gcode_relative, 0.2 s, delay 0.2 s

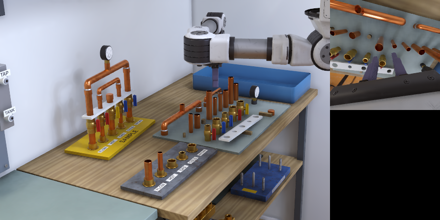R 687 -200 150, 0 0 -100, 42 -91 0, 34. Base. Camera -157 1541 756, 49 -80 -34, -86 -51 -4

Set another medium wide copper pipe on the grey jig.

G91 G1 X5.6 Y-41.8 Z-13.0
